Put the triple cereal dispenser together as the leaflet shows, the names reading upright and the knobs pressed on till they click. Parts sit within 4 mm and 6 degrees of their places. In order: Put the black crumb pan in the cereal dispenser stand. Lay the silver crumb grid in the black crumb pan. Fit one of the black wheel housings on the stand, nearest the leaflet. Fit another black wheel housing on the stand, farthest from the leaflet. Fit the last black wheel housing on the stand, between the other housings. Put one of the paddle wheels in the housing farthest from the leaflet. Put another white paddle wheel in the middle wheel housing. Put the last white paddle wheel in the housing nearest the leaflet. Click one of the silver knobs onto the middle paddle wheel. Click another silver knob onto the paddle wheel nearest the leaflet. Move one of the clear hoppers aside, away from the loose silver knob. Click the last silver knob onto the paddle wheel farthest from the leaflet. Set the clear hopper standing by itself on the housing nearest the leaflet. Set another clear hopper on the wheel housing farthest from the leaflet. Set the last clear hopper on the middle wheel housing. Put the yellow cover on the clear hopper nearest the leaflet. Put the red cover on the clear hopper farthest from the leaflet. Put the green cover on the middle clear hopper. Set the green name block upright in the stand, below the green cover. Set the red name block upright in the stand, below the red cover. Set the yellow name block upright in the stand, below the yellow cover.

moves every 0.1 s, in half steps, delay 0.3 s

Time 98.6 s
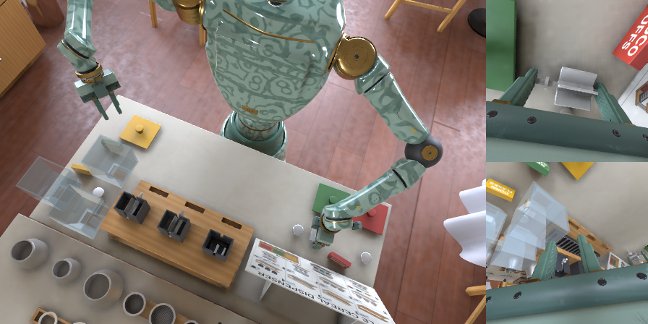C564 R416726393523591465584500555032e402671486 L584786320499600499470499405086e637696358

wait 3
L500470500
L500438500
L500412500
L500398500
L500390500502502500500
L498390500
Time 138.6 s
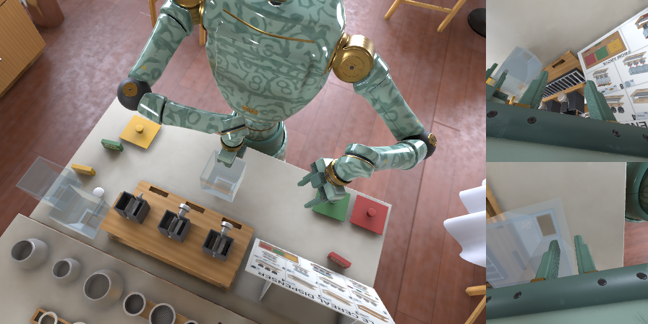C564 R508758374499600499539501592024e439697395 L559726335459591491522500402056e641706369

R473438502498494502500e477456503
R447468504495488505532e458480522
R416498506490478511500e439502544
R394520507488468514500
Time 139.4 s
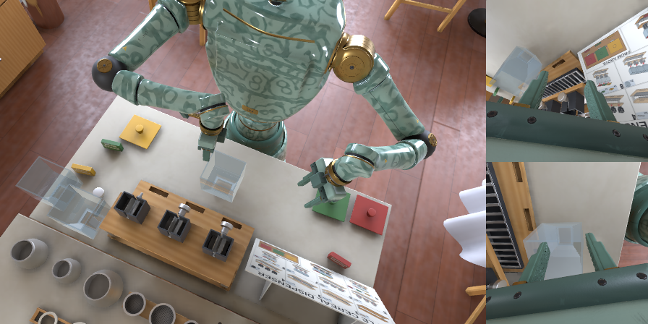C564 R487743374492599490519512598056e424685401 L559726335459591491522500402056e641706369

R384536489488460527500
R386536479490462527500
R385534471490464527500
R386532465492464529500
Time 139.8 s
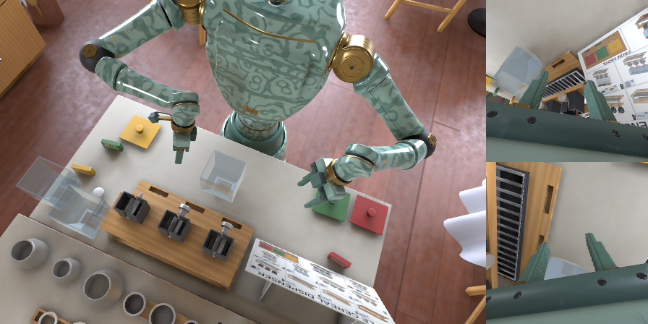C564 R462752374482595475486522596056e410692421 L559726335459591491522500402056e641706369

R387530459491464531500
R387530455491464531500
R389530455493464533500
R391528456495466534500
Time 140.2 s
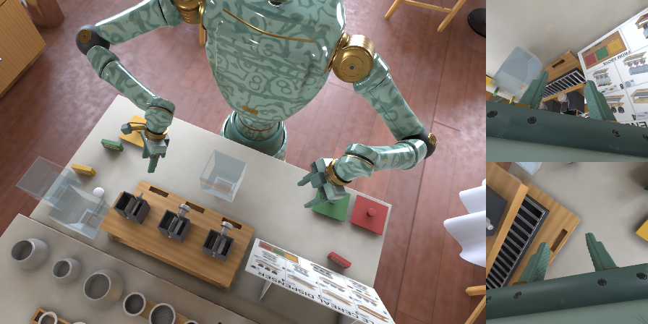C564 R437759367471588463455522587056e404694437 L559726335459591491522500402056e641706369

R390530453495468534500
R395534456495472532500
R414534465497480522500
R435534474498488514500
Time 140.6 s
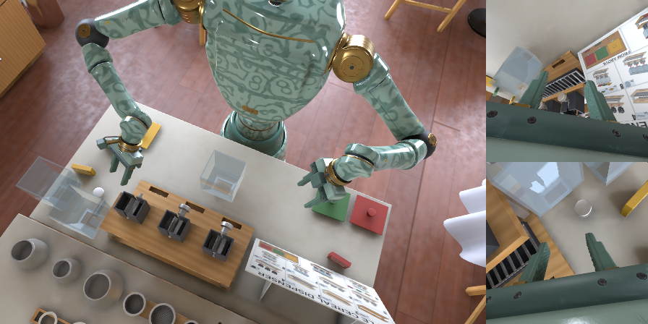C564 R416765358463580452433512573056e402693443 L559726335459591491522500402056e641706369

R462536486
R485534494497498504500
R496520497
hold
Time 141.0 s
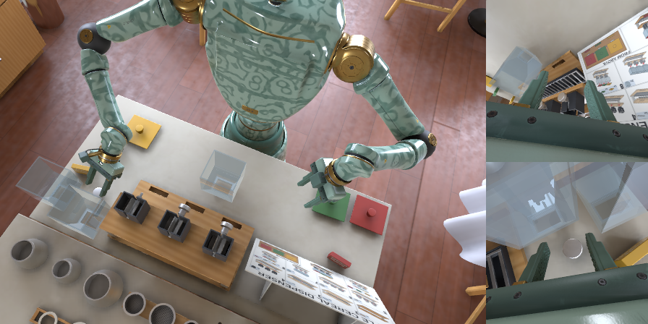C564 R395773349457571444421500561056e403696441 L559726335459591491522500402056e641706369

hold
hold
R500518500
R500536498
R500540498498502500500
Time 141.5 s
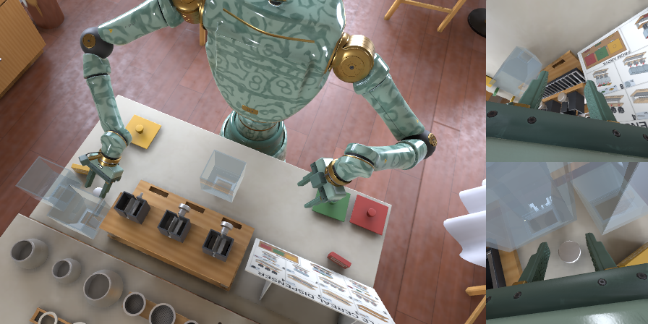C564 R394777349457570443420500560056e404698440 L559726335459591491522500402056e641706369

R500532500
R502518502
hold
hold
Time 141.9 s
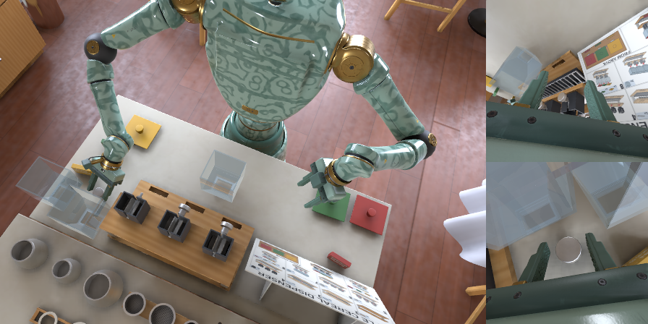C564 R394784348457570443421501561056e406702438 L559726335459591491522500402056e641706369

R500500502500500500460
R500500500500500500460
R500500500500500500460
R500498500500500500490
R500498502500500500490
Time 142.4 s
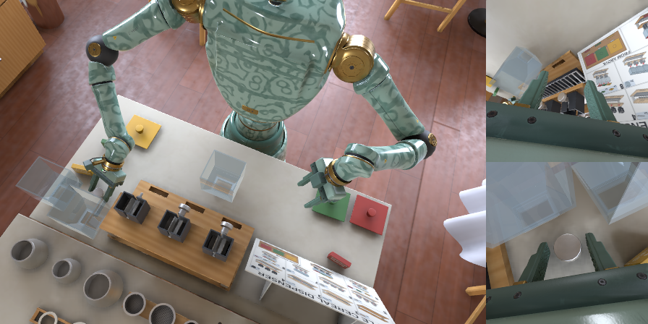C564 R395786348457570443421501561056e407703438 L559726335459591491522500402056e641706369

R500498502500500500490
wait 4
R500472500
R500440500e480462511
R502410498
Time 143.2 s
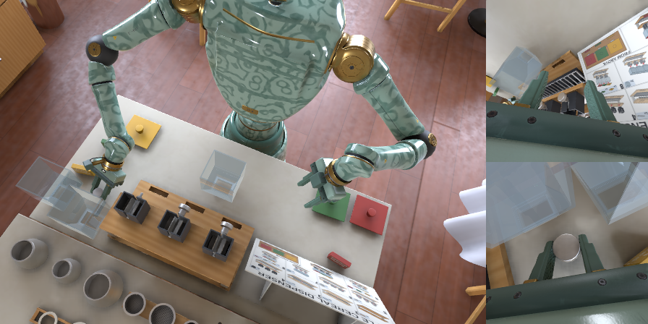C564 R394786348457570443421501561036e407703438 L559726335459591491522500402056e641706369

R502392498
R500386500499502496500
R500394500495506493500
R506420499488518484500
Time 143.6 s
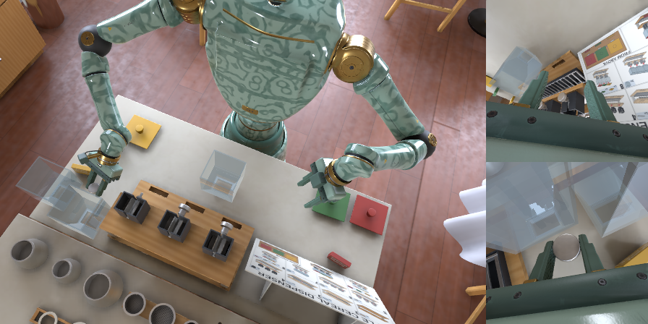C564 R395771348457570443421501561036e404697440 L559726335459591491522500402056e641706369

R514450498480530473500
R526476500475538464500
R538494502472544459500
R542502502470546457500
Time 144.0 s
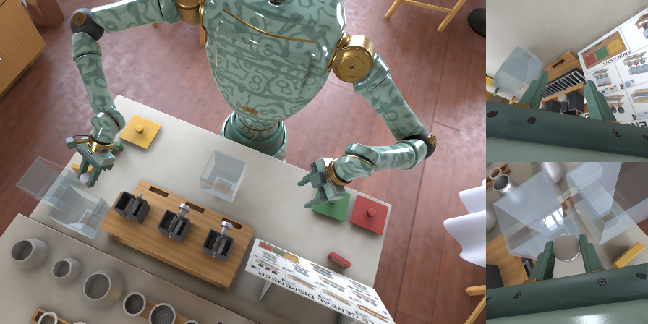C564 R396751348458570443428512568036e400687446 L559726335459591491522500402056e641706369

R542504502470546457500
R542506502470546457500e505516497
R542508502472546457500
R542508504472546455500
